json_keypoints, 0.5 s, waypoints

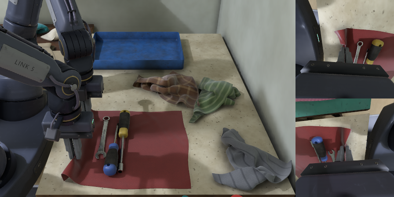R 294 -112 43, 0 0 -100, -100 0 0, 6. L 295 50 43, 0 0 -100, 100 0 0, 2. Base. Camera 483 -653 611, -1 81 -59, 100 1 0
{"right": {"points": [293.2, -112.4, 163.3, 306.6, -112.2, 43.3, 280.8, -112.3, 43.2]}, "left": {"points": [294.8, 49.9, 163.3, 306.0, 50.0, 43.3, 283.8, 50.0, 43.3]}, "base": [0.0, 0.0, 0.000]}

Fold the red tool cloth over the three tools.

{"right": {"points": [318.7, -111.4, 190.6, 330.3, -112.2, 70.5, 305.6, -112.1, 70.7]}, "left": {"points": [319.3, 48.7, 190.4, 329.5, 49.8, 70.3, 306.5, 49.6, 70.6]}}
